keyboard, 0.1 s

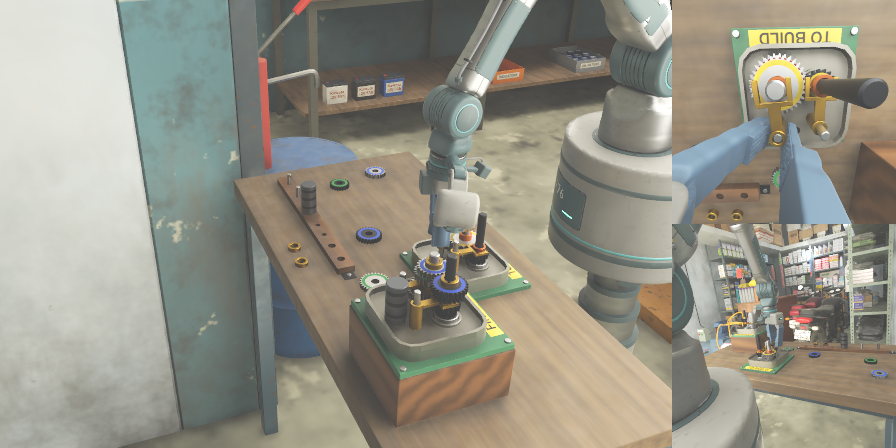R 192 694 1118, -1 100 -2, 4 -2 -100, 16. Base. Camera 1567, 0 51 86, 100 0 0

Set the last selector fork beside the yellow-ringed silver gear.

> d1 x16
